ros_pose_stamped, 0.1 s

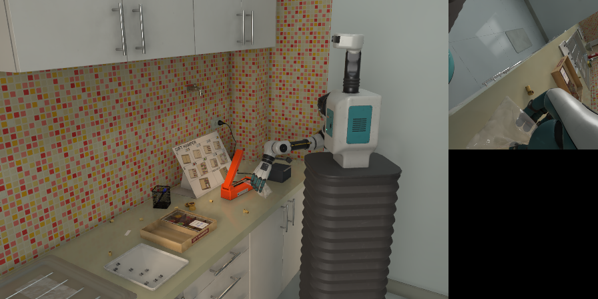R 316 -300 75, 22 -19 -96, 40 91 -9, 23, tips 15 24 125, 21 62 126, 4 62 125, -13 57 122, -28 59 109. Base. Camera 579 1553 860, -4 -96 -29, -100 5 -2
pose: {position: {x: 0.3160, y: -0.3002, z: 0.0753}, orientation: {x: 0.200, y: 0.969, z: -0.071, w: 0.129}}
gripper: {position: 0.0226}
thumb: {thumb_x: 0.0155, thumb_y: 0.0241, thumb_z: 0.1248}
index: {index_x: 0.0207, index_y: 0.0618, index_z: 0.1256}
middle: {middle_x: 0.0042, middle_y: 0.0617, middle_z: 0.1251}
ring: {ring_x: -0.0125, ring_y: 0.0567, ring_z: 0.1216}
little: {little_x: -0.0280, little_y: 0.0585, little_z: 0.1091}
base: {forward: 0.0000, left: 0.0000, turn_left: 0.000}

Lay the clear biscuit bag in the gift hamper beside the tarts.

pose: {position: {x: 0.3197, y: -0.2532, z: 0.0894}, orientation: {x: 0.205, y: 0.971, z: -0.058, w: 0.107}}
gripper: {position: 0.0182}
thumb: {thumb_x: 0.0147, thumb_y: 0.0269, thumb_z: 0.1238}
index: {index_x: 0.0207, index_y: 0.0598, index_z: 0.1246}
middle: {middle_x: 0.0042, middle_y: 0.0604, middle_z: 0.1251}
ring: {ring_x: -0.0125, ring_y: 0.0553, ring_z: 0.1216}
little: {little_x: -0.0270, little_y: 0.0565, little_z: 0.1091}
